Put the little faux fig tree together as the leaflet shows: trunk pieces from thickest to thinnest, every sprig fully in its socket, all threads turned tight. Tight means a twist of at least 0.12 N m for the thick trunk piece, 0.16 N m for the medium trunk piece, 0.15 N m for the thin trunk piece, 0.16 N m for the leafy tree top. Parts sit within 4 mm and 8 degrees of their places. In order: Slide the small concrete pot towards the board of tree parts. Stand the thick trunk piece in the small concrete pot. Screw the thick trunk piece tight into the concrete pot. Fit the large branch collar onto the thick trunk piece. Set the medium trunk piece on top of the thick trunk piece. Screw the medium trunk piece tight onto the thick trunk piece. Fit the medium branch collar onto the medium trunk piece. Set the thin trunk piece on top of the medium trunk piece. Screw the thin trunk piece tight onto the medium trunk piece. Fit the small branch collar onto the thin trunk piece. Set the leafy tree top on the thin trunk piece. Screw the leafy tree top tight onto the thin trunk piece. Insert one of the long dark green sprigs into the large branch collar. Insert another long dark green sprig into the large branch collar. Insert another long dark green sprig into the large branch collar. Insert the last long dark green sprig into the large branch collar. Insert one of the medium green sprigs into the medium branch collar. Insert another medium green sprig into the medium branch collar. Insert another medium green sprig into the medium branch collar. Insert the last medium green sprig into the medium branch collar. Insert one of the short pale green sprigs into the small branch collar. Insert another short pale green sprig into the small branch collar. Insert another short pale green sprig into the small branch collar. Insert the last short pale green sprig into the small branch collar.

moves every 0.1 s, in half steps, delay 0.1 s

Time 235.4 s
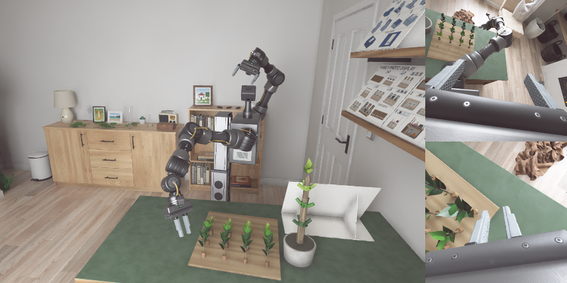C517 R478673486535585461426499432025e478588573 L547525645452559435412465533110e615525728

R530576546487436472500
R544566534486444474500
R550552520487458480500
R546536507490472487500
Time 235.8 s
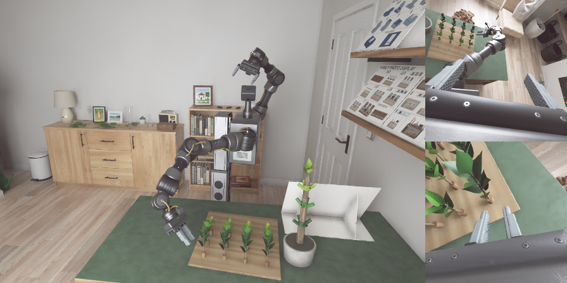C517 R484688495564573475462503408025e476608570 L547525645452559435412465533110e615525728

R534520499493486493500
R516508499
hold
hold
